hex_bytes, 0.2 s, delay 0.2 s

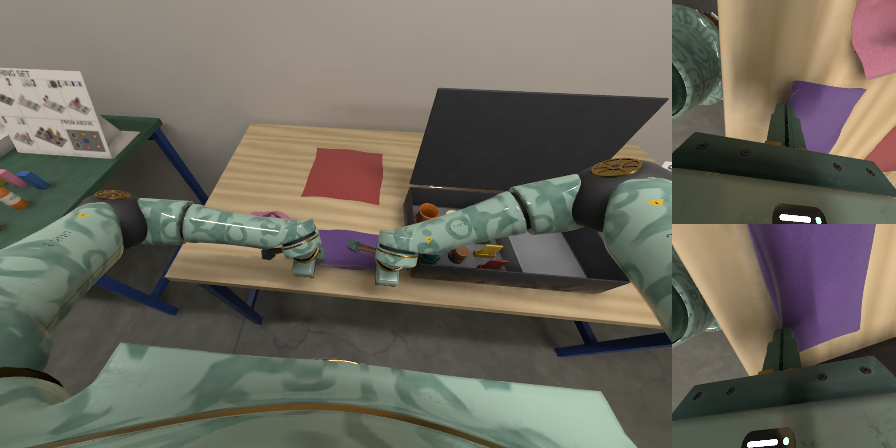R 124 583 253, 3 98 21, 11 -21 97, 2. L -69 582 274, 2 98 21, 11 -21 97, 2. Base. Head 5 55. Camera 605, 0 82 57, 100 0 0

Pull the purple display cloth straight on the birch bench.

7FD7E47EC800800800C637FB7E27E6800800800C63800800800800800
